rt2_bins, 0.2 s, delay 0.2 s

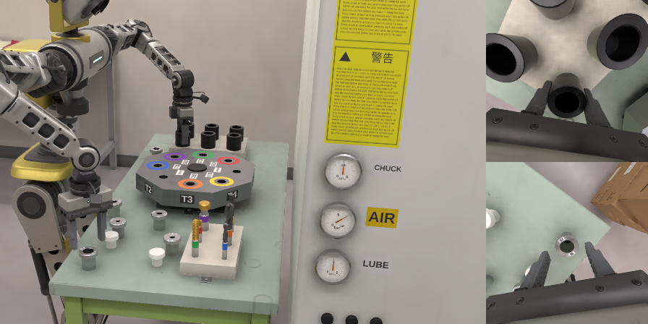R 214 -416 76, 0 0 -100, -68 -73 0, 60. L 285 355 70, 0 0 -100, 43 -90 0, 51. Base. Camera 668 -1637 767, -8 93 -36, 99 10 5

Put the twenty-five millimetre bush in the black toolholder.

0 128 128 128 128 128 128 117 128 128 146 128 128 128 160 128 128 128
